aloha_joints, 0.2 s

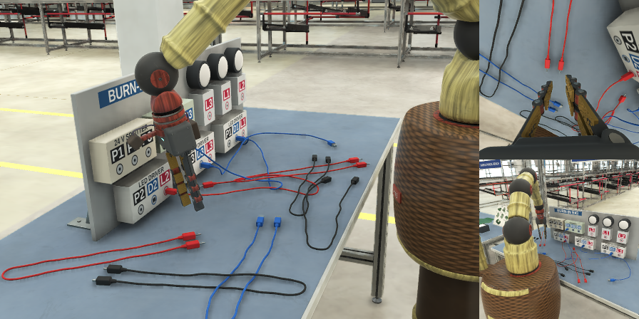R joints -13 43 22 67 -4 59 169, 678 139 98, -18 -11 -98, 45 -89 1, 30. Torso joints 274. Camera 572 1162 558, 1 -94 -35, -100 1 -4
[-0.235, 0.757, 0.385, 1.164, -0.070, 1.027, 2.948, 0.23, 0.274]

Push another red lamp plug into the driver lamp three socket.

[-0.230, 0.811, 0.380, 1.121, -0.063, 1.017, 2.983, 0.23, 0.274]
